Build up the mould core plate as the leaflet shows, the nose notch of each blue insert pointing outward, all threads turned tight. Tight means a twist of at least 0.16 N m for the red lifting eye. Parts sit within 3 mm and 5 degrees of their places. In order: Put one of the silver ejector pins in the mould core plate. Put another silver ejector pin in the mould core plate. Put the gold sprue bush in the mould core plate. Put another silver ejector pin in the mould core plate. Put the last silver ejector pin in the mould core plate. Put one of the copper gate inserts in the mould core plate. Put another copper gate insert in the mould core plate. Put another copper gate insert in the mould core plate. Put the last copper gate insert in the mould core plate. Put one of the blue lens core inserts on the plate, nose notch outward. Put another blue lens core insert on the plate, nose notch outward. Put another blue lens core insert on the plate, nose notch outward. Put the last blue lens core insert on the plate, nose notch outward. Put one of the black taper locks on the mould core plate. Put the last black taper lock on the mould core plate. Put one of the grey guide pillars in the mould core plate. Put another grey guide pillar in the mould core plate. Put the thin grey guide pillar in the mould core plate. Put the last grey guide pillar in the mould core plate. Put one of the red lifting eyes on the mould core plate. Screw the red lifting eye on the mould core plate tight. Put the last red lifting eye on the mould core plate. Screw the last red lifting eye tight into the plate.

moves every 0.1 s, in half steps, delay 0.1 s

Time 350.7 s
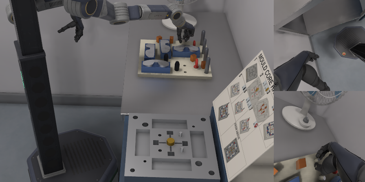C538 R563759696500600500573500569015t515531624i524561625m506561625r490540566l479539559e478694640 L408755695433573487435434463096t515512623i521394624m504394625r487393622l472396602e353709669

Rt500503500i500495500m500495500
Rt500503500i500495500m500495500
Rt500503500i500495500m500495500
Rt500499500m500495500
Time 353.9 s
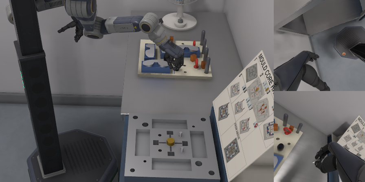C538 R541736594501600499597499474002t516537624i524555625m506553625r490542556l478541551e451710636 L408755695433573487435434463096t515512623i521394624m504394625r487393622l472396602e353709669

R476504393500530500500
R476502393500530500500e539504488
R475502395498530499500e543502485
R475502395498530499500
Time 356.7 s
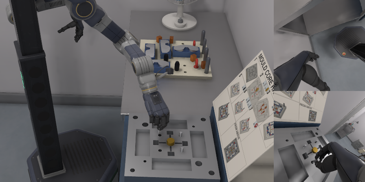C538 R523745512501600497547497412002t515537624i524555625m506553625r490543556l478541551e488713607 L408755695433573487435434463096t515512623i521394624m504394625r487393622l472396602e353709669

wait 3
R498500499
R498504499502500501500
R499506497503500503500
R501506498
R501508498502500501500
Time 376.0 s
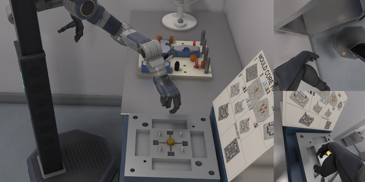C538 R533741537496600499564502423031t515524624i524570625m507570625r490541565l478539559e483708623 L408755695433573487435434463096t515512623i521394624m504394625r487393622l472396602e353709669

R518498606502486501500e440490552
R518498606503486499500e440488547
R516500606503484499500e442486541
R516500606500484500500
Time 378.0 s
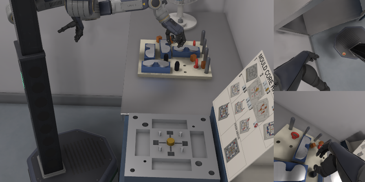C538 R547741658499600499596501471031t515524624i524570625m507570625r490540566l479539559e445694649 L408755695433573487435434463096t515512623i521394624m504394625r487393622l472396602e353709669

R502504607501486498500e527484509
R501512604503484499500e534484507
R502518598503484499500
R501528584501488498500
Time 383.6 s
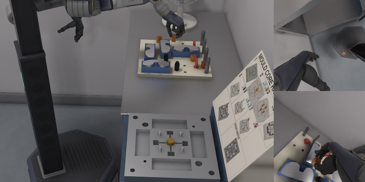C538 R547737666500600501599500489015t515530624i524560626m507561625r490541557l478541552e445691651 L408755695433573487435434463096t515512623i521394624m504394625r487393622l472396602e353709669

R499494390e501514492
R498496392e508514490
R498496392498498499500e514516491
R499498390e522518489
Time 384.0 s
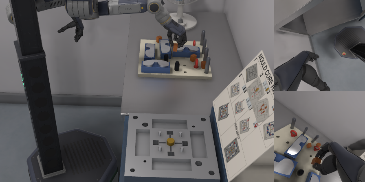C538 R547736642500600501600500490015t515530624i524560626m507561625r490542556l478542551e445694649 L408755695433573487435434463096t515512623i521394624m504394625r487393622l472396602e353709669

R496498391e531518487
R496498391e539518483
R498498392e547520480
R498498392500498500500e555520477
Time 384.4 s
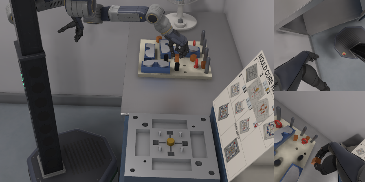C538 R547736618500600500600500491015t515530624i524560626m507561625r490542556l478542551e451698646 L408755695433573487435434463096t515512623i521394624m504394625r487393622l472396602e353709669

R498498392e561520473
R498498392e565518468
R496498391500498500500e569516463
R496498393e572514456
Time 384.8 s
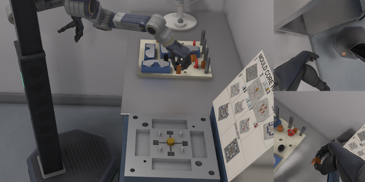C538 R548735594500600500600500492015t515530624i524560626m507561625r490542556l478542551e464703640 L408755695433573487435434463096t515512623i521394624m504394625r487393622l472396602e353709669

R498498392e572510449
R498498392e574506444
R498498393500498500500e573504437
R496498393e571500430
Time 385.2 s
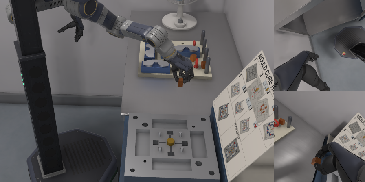C538 R548735570500600500600500493015t515530624i524560626m507561625r490542556l478542551e480705629 L408755695433573487435434463096t515512623i521394624m504394625r487393622l472396602e353709669

R496498393e567496425
R498498393e563492420
R498498393e558488415
R496498393498498499500e551484411
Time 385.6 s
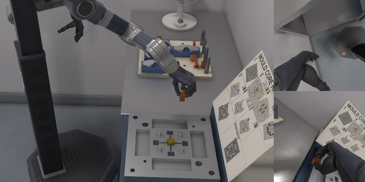C538 R547735546499600500600501494015t515531624i524560626m507561625r490542556l478542551e496704612 L408755695433573487435434463096t515512623i521394624m504394625r487393622l472396602e353709669

R496500393e544482408
R498502393e534480406
R497506395501500498500e525480405
R495512399e516480407
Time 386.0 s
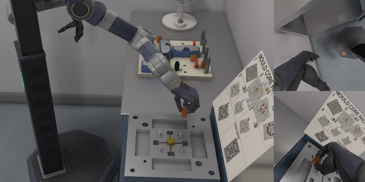C538 R547736522499600500600501496015t515531624i524560626m507561625r490542556l478542551e506700592 L408755695433573487435434463096t515512623i521394624m504394625r487393622l472396602e353709669

R497524417
R497534438498500499500
R497536464
R497528481
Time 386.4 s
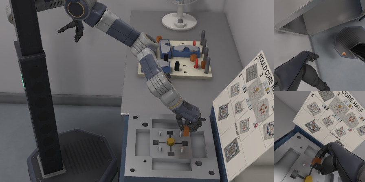C538 R547742503499600501600501496015t515531624i524560626m507561625r490542556l478542551e507698574 L408755695433573487435434462096t515512623i521394624m504394625r487393622l472396602e353709669

R498514495
R498502499
hold
hold
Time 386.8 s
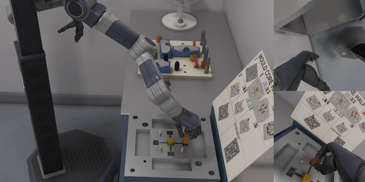C538 R547746500500600500600500496015t515531624i524560626m507561625r490542556l478542551e506699572 L408755695433573487435434463096t515512623i521394624m504394625r487393622l472396602e353709669

Ri498489496m499492497r500501499
hold
R496496505
hold
hold
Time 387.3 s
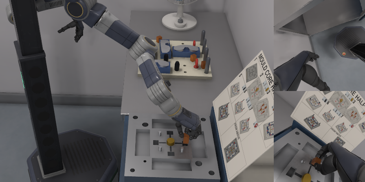C538 R547746500500600500600500496015t515530624i524560626m506561625r490543556l478542551e506699572 L409755695433573487435434463096t515512623i521394624m504394625r487393622l472396602e353709669

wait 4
R497498503
R497502503
R495506502501500498500
R495506502501502498500
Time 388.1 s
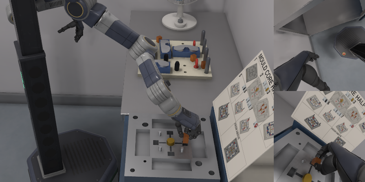C538 R547747501500600500600500496015t515530624i524560626m506561625r490543556l478542551e506699572 L409755695433573487435434463096t515512623i521394624m504394625r487393622l472396602e353709669

R497506501
R497504501
R497504501
R497502501
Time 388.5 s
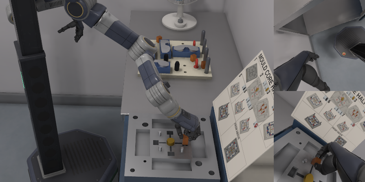C538 R547749501500600501600500495015t515530624i524560626m506561625r490543556l478542551e505700573 L408755695433573487435434463096t515512623i521394624m504394625r487393622l472396602e353709669

R497502501
R497502501
R497504501
R495508502
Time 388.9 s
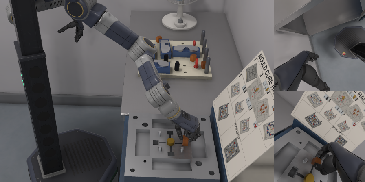C538 R547750501501600501600500495015t515530624i524560626m506561625r490543556l478542551e505700572 L408755695433573487435434463096t515512623i521394624m504394625r487393622l472396602e353709669

R496508500
R497508501
R497508501
R495506502
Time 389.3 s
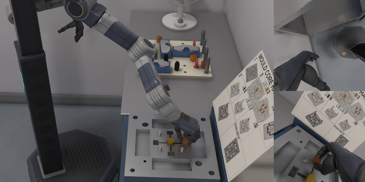C538 R547752501500600501600500495015t515530624i524560626m506561625r490543556l478542551e504701572 L409755695433573487435434463096t515512623i521394624m504394625r487393622l472396602e353709669

R495506502
R497508501e502498501
R497506501
R497496501
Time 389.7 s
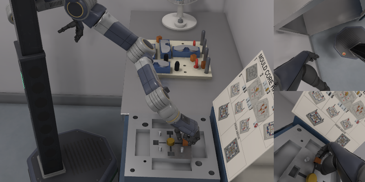C538 R547754501501600501600499495015t515530624i524560626m506561625r490543556l478542551e504701572 L409755695433573487435434463096t515512623i521394624m504394625r487393622l472396602e353709669

hold
hold
hold
hold
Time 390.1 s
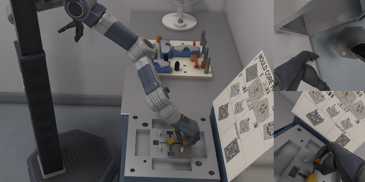C538 R547754501500600501600500495015t515530624i524560626m506561625r490543556l478542551e504701572 L409755695433573487435434463096t515512623i521394624m504394625r487393622l472396602e353709669

hold
R495498502t502515496i499491497m500493498
R495500502t501506499i499496499m500497499
R497498501t500499500i500501500m500501500
R497496503t500498500i500502500m500502500
R495482502t500497500i500503500m500503500
R499466504t500496500i500504500m500504500
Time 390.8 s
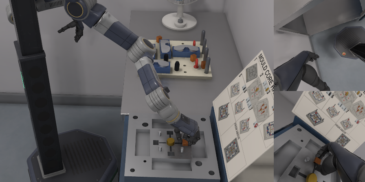C538 R547754501500600501600500495019t515528625i524562626m506563626r490543556l478542551e504701572 L408755695433573487435434463096t515512623i521394624m504394625r487393622l472396602e353709669

R502452522500498500500t500495500i500508500m500507500r500499504l501498502
R505448545500494500500t500497500i500506500l501497503
R510456573500492500500t500499500r500498507l500499504
R514470594500490500500l500499503
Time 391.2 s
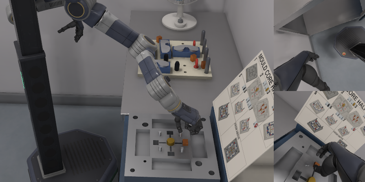C538 R548744508501600500600499498031t515524625i524569626m506569626r490542559l479539553e506700577 L408755695433573487435434462096t515512623i521394624m504394625r487393622l472396602e353709669

R515480603500488500500r500500504e490512578
R516486606500488500500r500500502l500500502e484510578
R516490606502488501500i500500499m500499499r500500502l500500502e476512575
R514494605502486501500e472512571
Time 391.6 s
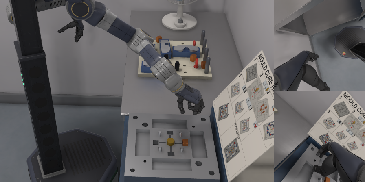C538 R552740531501600500600499506031t515524625i524569626m506570626r490541564l478539556e503703594 L409755695433573487435434463096t515512623i521394624m504394625r487393622l472396602e353709669

R516496606500486500500r500500502l501500502e468512569
R516496606500488500500e464510568
R516496606500488500500l501500502e462506562
R516496606502488501500l500500501e460504557
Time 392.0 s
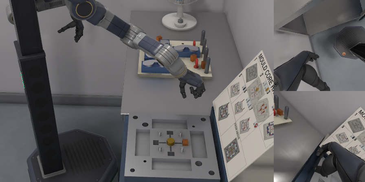C538 R556739555501600500599499516030t515524625i524569625m506569625r490541566l479539559e496706610 L408755695433573487435434463096t515512623i521394624m504394625r487393622l472396602e353709669

R516496606502488501500e460502551
R516496606500486500500e461500549
R516496606500486500500e462498545
R516494606501488498500e465496540
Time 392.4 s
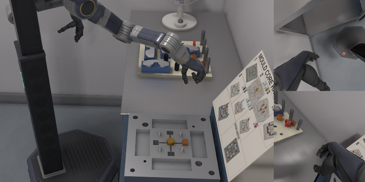C538 R559739578500600500597500526030t515524625i524569625m506569625r490541566l479539559e486706621 L408755695433573487435434463096t515512623i521394624m504394625r487393622l472396602e353709669

R516494606501488498500e466494536
R516496606500488500500e469492533
R516496606500488500500e475490529
R517496604500488500500e479490526
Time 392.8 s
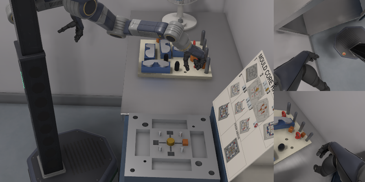C538 R563738602500600500594500535030t515524625i524569625m506569625r490541566l479539559e479705630 L408755695433573487435434463096t515512623i521394624m504394625r487393622l472396602e353709669

R517496604500488500500e482488523
R516496606501486498500e487484523
R517498604501488498500
R517500604500488500500
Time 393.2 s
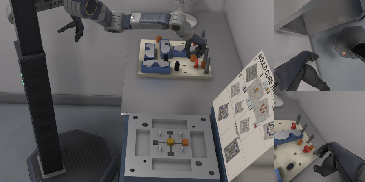C538 R567737626500600500590500544030t515524625i524569625m506569625r490541566l479539559e474702636 L408755695433573487435434463096t515512623i521394624m504394625r487393622l472396602e353709669

R517504604500488500500
R515514597501488498500
R512528578503490499500e501490507
R508542555502494501500
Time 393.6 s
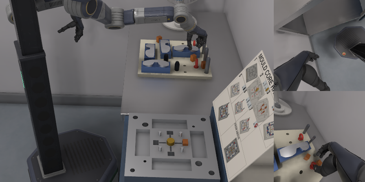C538 R571740649500600500585500552030t515524625i524569625m506569625r490541566l479539559e474699638 L408755695433573487435434463096t515512623i521394624m504394625r487393622l472396602e353709669

R503542529500496500500
R500534511501498498500
R499520502
hold
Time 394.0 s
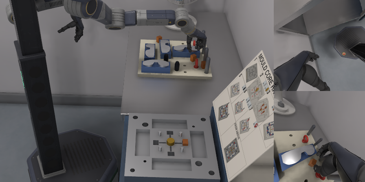C538 R572748655500600500584500554030t515524625i524569625m506569625r490541566l479539559e474700638 L408755695433573487435434463096t515512623i521394624m504394625r487393622l472396602e353709669

hold
R498498499
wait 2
R499498497
R500498496
hold
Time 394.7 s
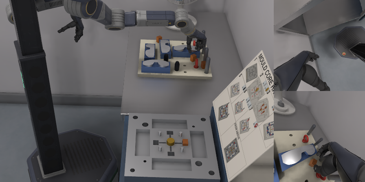C538 R572749655500600500584500554030t515524625i524569625m506569625r490541566l479539559e474700638 L408755695433573487435434463096t515512623i521394624m504394625r487393622l472396602e353709669

hold
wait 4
R501500498500502500500
R501500498500506500500
R501502498500510500500
